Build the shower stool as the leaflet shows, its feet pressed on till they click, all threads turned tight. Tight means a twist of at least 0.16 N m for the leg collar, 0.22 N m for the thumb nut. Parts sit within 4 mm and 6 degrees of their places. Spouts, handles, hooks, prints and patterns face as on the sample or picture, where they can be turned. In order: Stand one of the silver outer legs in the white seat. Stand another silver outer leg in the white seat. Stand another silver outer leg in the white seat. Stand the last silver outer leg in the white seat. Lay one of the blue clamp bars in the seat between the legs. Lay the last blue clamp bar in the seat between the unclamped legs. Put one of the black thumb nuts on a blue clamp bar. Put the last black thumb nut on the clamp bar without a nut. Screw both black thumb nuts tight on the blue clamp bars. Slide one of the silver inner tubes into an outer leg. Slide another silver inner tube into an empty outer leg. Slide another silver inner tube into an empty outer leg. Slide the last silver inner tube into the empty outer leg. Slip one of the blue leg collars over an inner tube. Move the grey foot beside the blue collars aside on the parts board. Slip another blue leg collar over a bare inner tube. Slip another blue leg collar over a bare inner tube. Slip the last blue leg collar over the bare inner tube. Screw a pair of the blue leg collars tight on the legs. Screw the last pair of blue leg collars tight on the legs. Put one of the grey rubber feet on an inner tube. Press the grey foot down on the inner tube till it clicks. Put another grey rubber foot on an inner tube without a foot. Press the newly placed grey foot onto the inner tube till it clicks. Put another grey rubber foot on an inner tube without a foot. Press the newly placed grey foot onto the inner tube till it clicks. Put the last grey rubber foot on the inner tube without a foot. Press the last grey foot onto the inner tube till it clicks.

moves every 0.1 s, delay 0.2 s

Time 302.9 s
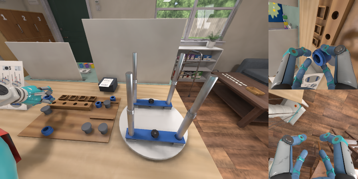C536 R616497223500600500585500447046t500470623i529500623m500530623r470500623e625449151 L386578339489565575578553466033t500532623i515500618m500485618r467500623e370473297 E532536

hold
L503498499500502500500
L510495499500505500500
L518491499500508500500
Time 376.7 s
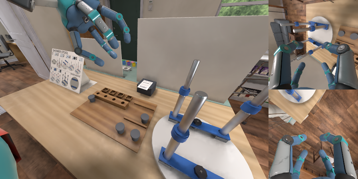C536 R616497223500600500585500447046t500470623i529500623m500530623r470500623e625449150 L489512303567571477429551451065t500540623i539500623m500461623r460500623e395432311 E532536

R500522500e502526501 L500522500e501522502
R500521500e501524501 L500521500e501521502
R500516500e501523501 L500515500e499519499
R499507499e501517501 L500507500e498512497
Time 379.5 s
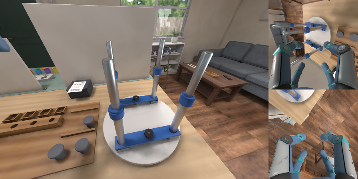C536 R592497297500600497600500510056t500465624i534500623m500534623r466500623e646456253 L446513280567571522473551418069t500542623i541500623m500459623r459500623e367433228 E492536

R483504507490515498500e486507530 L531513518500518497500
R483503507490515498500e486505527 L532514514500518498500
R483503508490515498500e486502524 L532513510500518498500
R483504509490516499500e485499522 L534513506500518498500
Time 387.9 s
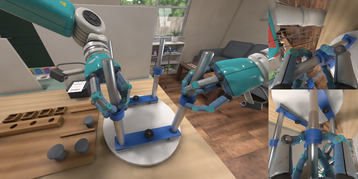C536 R536539299430565528431446451029t500469623i533500623m500512617r488500616e641485264 L492539284538565435416554504030t500532623i512500617m500488617r468500623e418468285 E492536

Rt500498500i502500500m500502500r498500500e499505499 L500499499501499500500t500502500i502500500m500498500r498500500
R500500499500498499500t500498500i503500500m500504501r496500501 L500499499501498500500t500503500i504500501m500496501r497500500
R500501499500491499500t500497500i504500500m500505501r495500501 L500500499500490500500t500503500i505500501m500495501r497500500
R500501498499483499500t500493500i508500500m500517504r483500504 L500499499500482500500t500507500i517500504m500482504r492500500
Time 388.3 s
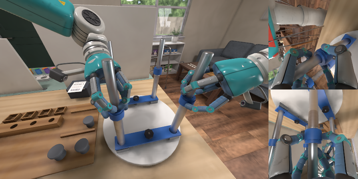C536 R536539299429565527432446451033t500466623i535500623m500513617r487500616e641485264 L492539284539566436415553503033t500534623i513500617m500487617r466500623e418468285 E492536

R500499499500479500500t500493499i505500500m500520505r481500505e493476517 L500498500500478499500t500508500i519500505m500480505r492500501
R500498500500479500500t500494499i501500500m500518504r482500504 L500498500500477499500t500504500i518500504m500482504r495500500
R501498500500479500500t500500499m500512503r488500503 L501499499500477500500t500499500i512500502m500489502r501500500
R500498498500476500500t500503500i498500500e493503511 L501498500500476500500t500497500i507500501m500494501r503500500
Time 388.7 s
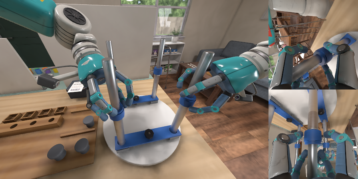C536 R536539298425566509445447436056t500459623i541500623m500529621r471500621e640477268 L492539284554566448418553481057t500541623i529500621m500471621r459500623e410466283 E492536

R500498497500474500500m500504501r496500501 L501498500500474500500m500496501
R499497498500474501500 L501498500500473499500
R500498498500474501500 L501498500500473499500
R500498498500474500500 L501498500500473500500
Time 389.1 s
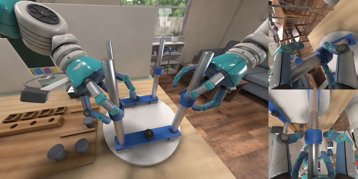C536 R536539297427566483470447421063t500461623i539500623m500538623r462500623e636478273 L493539285569566471430553452063t500539623i538500623m500462623r461500623e402462280 E492536

R500498499500474500500 L502499500500473500500
R501498499500474500500 L502498501500472499500
R501498498500474500500 L501498501500472499500
R501499498500474500500 L501498501500472500500i501500500e506501503
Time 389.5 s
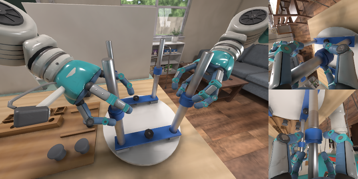C536 R537539296438565456503446416064t500461623i539500623m500538623r462500623e630483280 L493539286575566501455553428064t500539623i538500623m500462623r461500623e400456278 E492536

R501499499501474500500 L501499500500473500500
R501499499501474500500 L500499500500473500500
R501499499500474499500 L500498501501472499500
R501498499500474499500 L500498501501472500500e510527507
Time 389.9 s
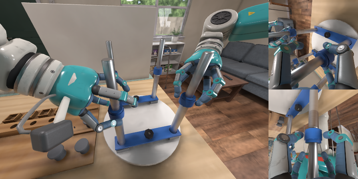C536 R538539295462565434539447425064t500461623i539500623m500538623r462500623e617487291 L493539287567566534491553416064t500539623i539500623m500462623r461500623e403457280 E492536

R501498499500475500500 L499498501500472500500
R501498499500475500500 L499498501500472499500e515536506
R501498499500476500500 L500498501500474499500e513542503
R500499499500485500500 L499499500500484500500r501500500
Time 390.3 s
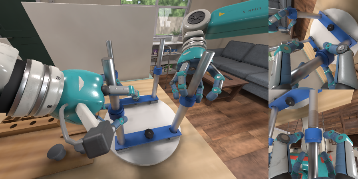C536 R539539295486565426561447442064t500461623i539500623m500538623r462500623e608487296 L492539288550566556521553418064t500539623i539500623m500462623r461500623e407465282 E492536

hold
R501499498 L500498499501499500500
hold
hold
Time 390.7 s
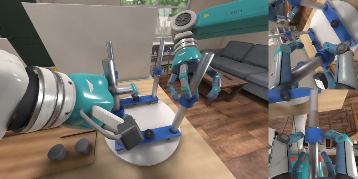C536 R539539295500565424571447454064t500461623i539500623m500538623r462500623e600488300 L492539289539566565537553424064t500539623i539500623m500462623r461500623e410476283 E492536

hold
hold
hold
R500499499
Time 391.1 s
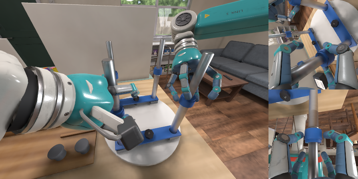C536 R539539295500565424571446454064t500461623i539500623m500538623r462500623e601488299 L492539289539565565537554424064t500539623i539500623m500462623r461500623e411477283 E492536

hold
hold
R500500499t500508500i492500500m500492500r508500500 L499500499t500492500i492500501m500509500r509500500
R500500498t500502500i498500500m500498500r502500500 L498500498500501500500t500498499i498500500m500503499r503500499
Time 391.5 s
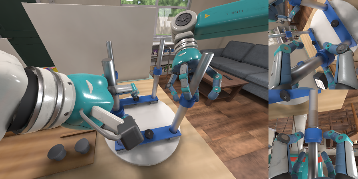C536 R539539295500565424571447454064t500461623i539500623m500538623r462500623e601488299 L492539289539565565537554424064t500539623i539500623m500462623r461500623e411476283 E492536

R500499498501501500500t500506499i491500499m500490498r510500498 L498500498500502500500t500494499i491500499m500510498r510500498
R501499499501504500500t500499500i496500500m500495500r505500500 L500499498500504500500t500491497i485500495m500515495r516500495
R500499499500512500500i501500500 L501499498500512500500t500486496i480500493m500519494r521500493
R499498499500521500500t500500501i499500500m500500501r499500500 L501498498500522501500t500488496i486500495m500514495r519500494
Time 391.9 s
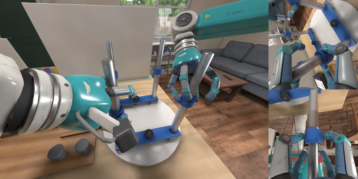C536 R539539294499566425570447452053t500465623i535500623m500532622r468500622e601488299 L491540289540565564535553423052t500534623i532500623m500469622r466500623e409476282 E492536

R499498499500525500500t500507499i490500498m500492498r507500498 L501498498501527501500t500484495i488500496m500511496r523500492e477474492
R500499499500526500500t500513496i481500494m500484494r516500494 L501497498501528500500i494500499m500506499
R499499499500526500500t500516495i477500493m500481492r519500493 L501497498500528500500
R499498498500526500500m500487494 L501498498500528500500
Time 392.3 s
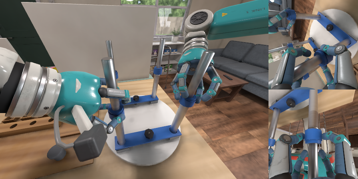C536 R538539295476566428553447434047t500466623i534500623m500527622r473500622e609487295 L492539288558566549510554416032t500531622i514500617m500486616r468500622e402469280 E492536

R499498498500526500500t500516495i477500492m500492497r508500497 L500498497501528500500
R499498498500526501500 L500498497501528501500
R499498498500526501500m500499500r501500500e523492480 L500498497500528501500
R499498499500526500500 L500498497500528500500
